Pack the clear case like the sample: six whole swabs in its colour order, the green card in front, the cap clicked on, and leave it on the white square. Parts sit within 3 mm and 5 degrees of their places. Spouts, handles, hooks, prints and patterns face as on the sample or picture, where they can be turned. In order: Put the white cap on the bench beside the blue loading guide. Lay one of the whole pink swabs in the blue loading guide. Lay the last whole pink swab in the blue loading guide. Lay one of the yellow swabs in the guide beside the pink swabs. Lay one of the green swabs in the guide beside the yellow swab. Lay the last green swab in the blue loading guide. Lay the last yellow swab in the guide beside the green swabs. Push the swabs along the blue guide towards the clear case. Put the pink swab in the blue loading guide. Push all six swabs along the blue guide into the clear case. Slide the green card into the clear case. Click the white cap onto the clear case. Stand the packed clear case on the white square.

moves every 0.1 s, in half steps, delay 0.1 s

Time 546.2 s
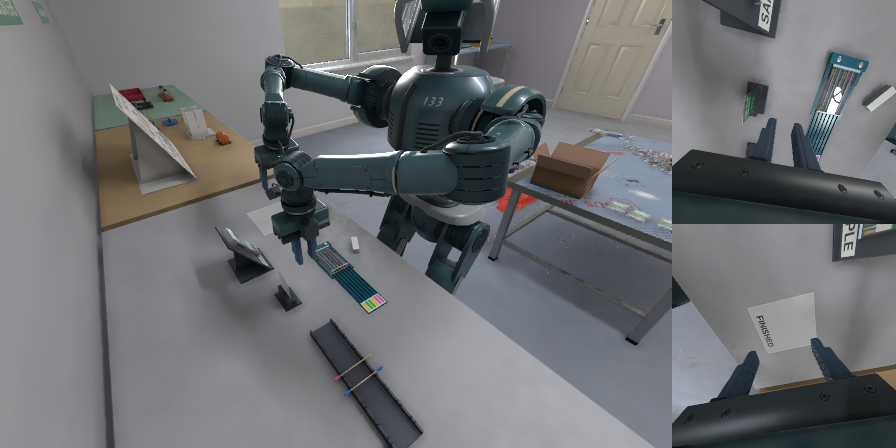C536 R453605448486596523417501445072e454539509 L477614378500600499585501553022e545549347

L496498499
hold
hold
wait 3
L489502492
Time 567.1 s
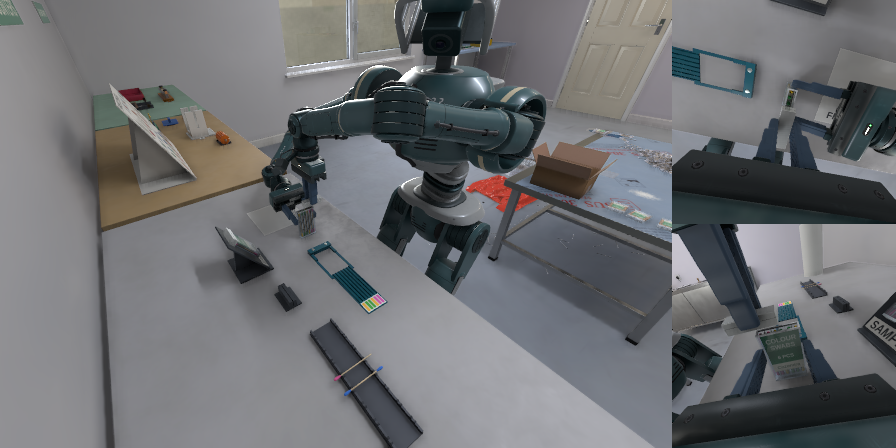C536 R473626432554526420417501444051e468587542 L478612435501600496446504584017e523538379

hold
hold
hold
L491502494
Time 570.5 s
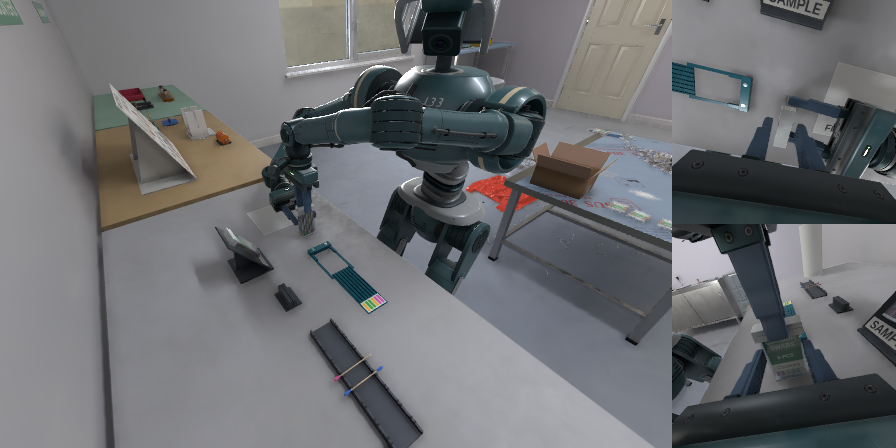C536 R473626432554525420417501444051e468587542 L473616431500600496446504584032e522542379

L500496500
L500484500
L503464494500500500518
L509446483
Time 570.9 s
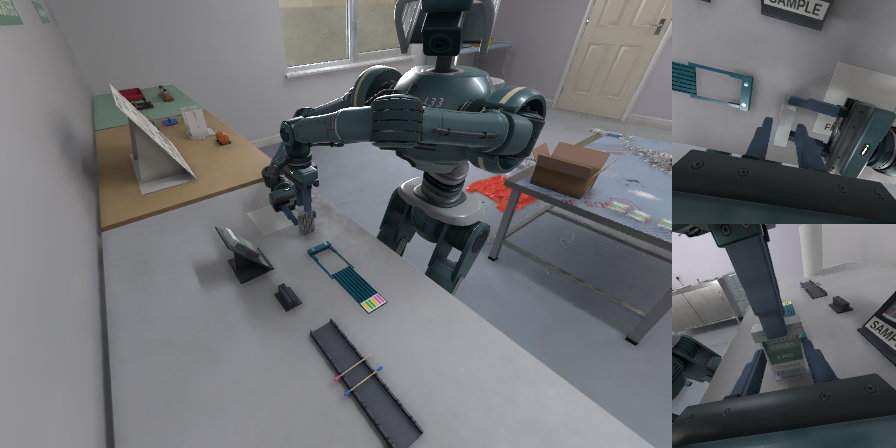C536 R473626432554525420417501444051e468587542 L473614431500600496446504584032e523541379

R500500500 L521442467
R500486502 L532450449e538462450
R492476509500500500500 L538460438e545466444
R480474521 L538470442e545476446
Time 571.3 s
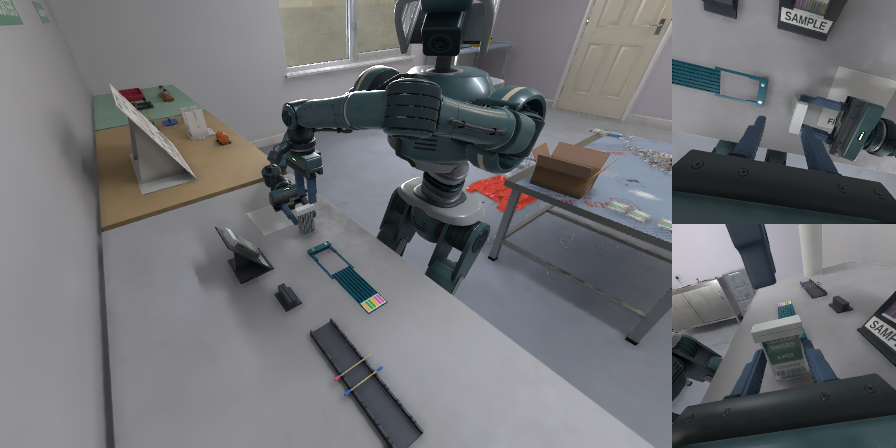C536 R473625432554526420417501444051e468586542 L478603424500600495446504584050e528533372

R465484536 L531480455e535486458
R447492555 L520488471e523490474
R437498565 L512492482
R434500569 L506496491
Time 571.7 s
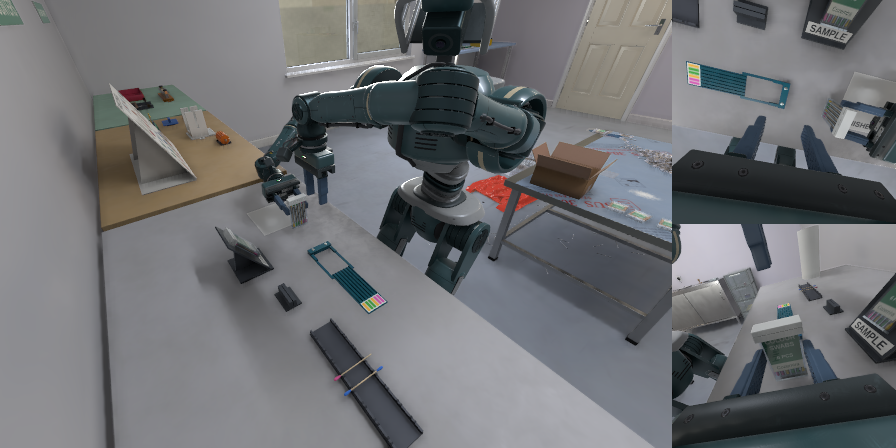C536 R465621440554526420417501444051e469582546 L484597414500600496446503584050e536529363

R434500567 L503498496
R437502565 L500500498
R449508553 L500500498
R467518532
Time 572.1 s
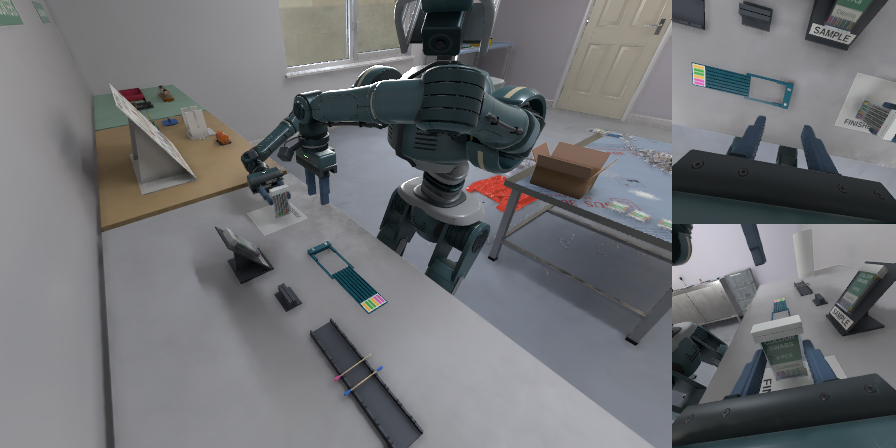C536 R450621455554525420417501444051e470580549 L485597413500600496446504584050e537529362

R482522517
R493518507
R498512502
R500508500
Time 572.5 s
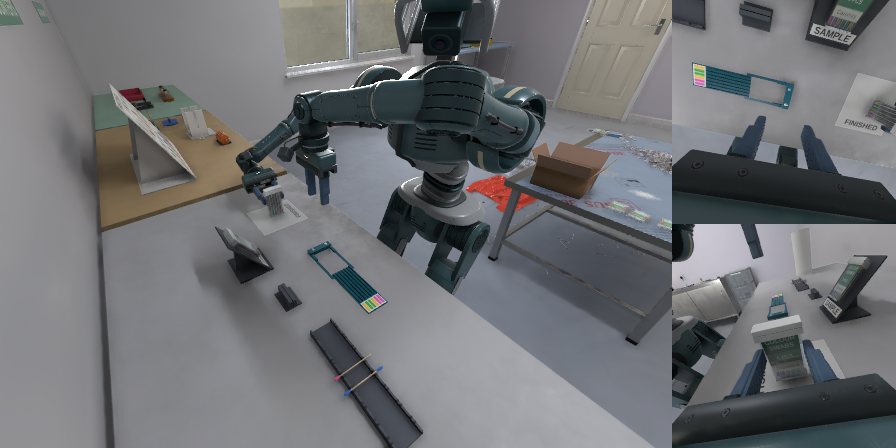C536 R445625460554525420417501444051e470582547 L485597412500600495446504584050e537529362

hold
R500502498
hold
hold
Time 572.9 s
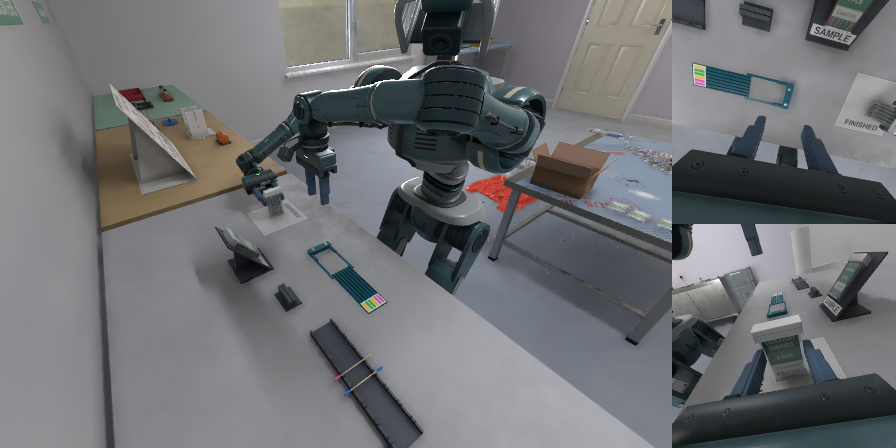C536 R445626459554525420417501444051e470583547 L485597412500600495446504584050e537529362

hold
R500502500
hold
R500504500
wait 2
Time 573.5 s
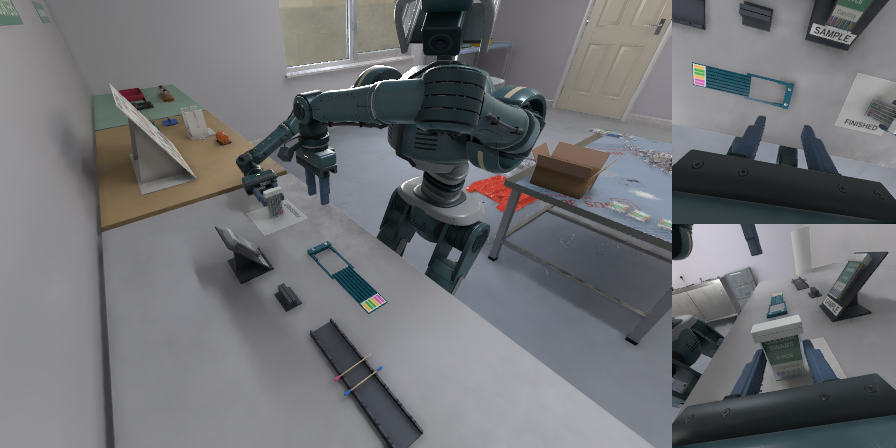C536 R445626459554525420417501444051e470583547 L485597413500600495446504584050e537529362

hold
hold
R500504500500500500521
hold
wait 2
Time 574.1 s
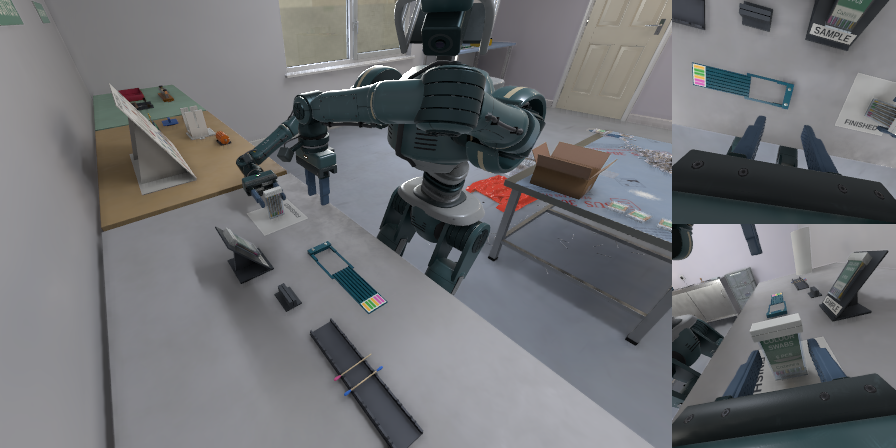C536 R445627459554525420417501444068e470583546 L485597412500600495446504584050e537529362

hold
hold
R497498506
R493494513
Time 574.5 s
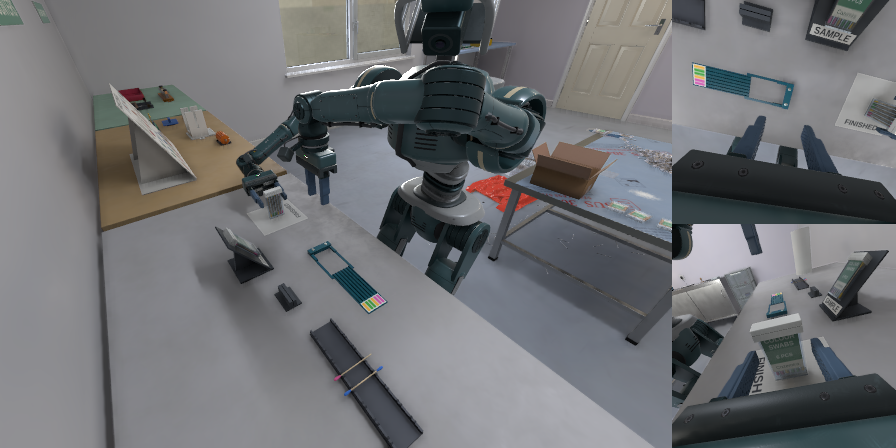C536 R445627459554525420417501444072e470583546 L485597412500600495446504584050e537529362

R483486525e499484506
R472480539
R469476547
R471476547
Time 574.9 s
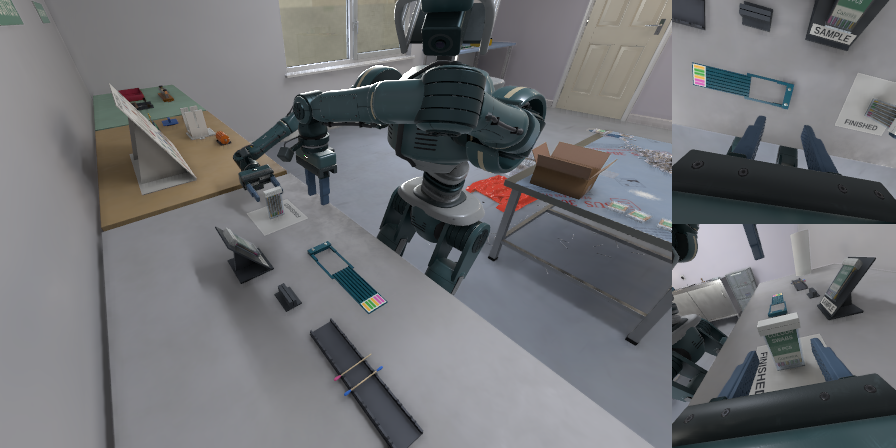C536 R441623466554525420417501444072e469581547 L485597412500600496446504584050e537529362

R474480540
R483488527
R491492515
R495496507
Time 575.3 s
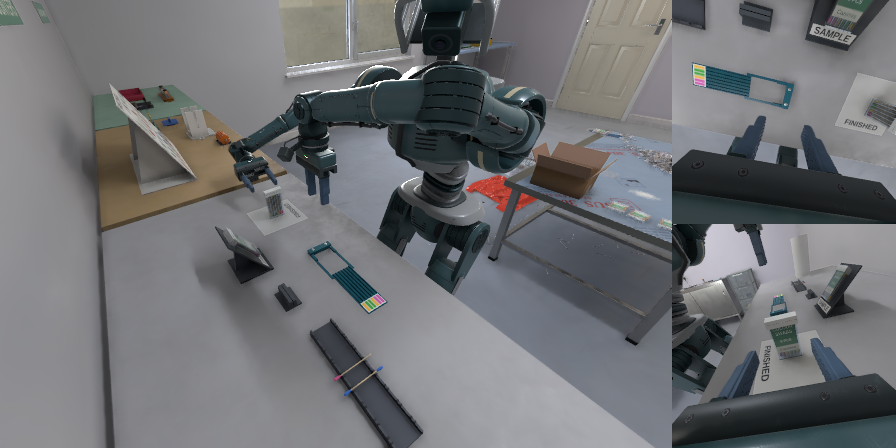C536 R436620474554525420417501444072e469579548 L485597412500600495446504584050e537529362

R497498504
hold
hold
R500500502
hold
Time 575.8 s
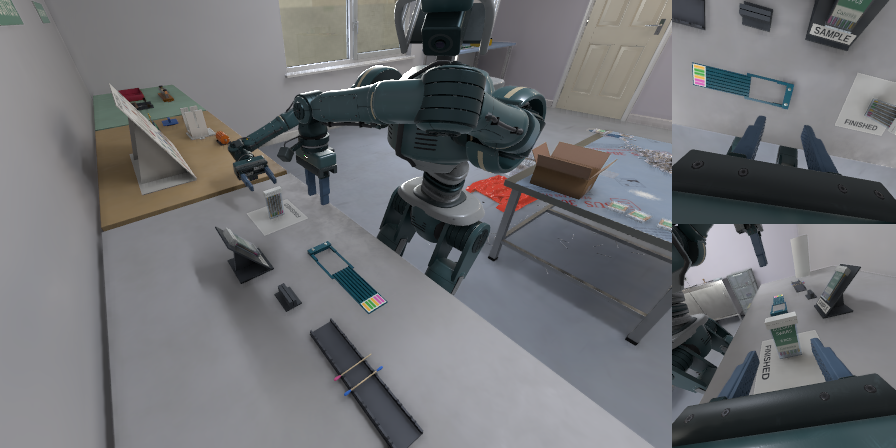C536 R435619475554525420417501444072e469579548 L485597412500600495446504584050e537529362

R498500500
hold
hold
hold
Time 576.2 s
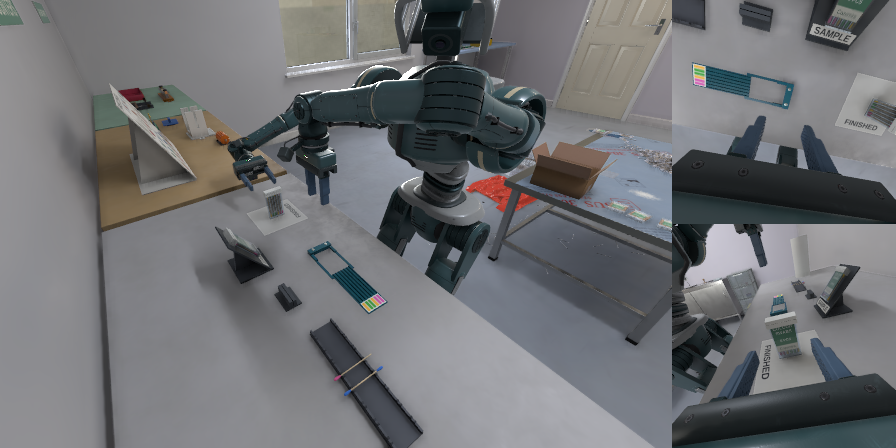C536 R435619475554525420417501444072e469579548 L485597412500600495446504584050e537529362

hold
hold
hold
hold
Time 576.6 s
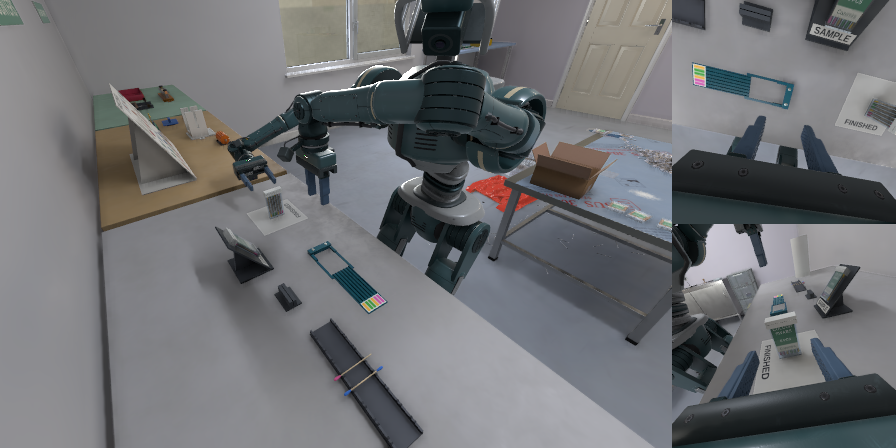C536 R435619475554525420417501444072e469579548 L485597412500600495446504584050e537529362

hold
hold
hold
hold
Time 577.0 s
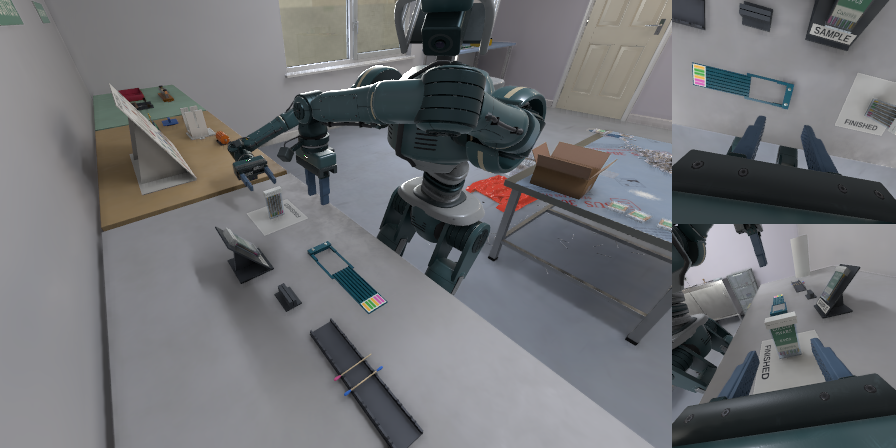C536 R435619475554525420417501444072e469579548 L485597412500600495446504584050e537529362

done
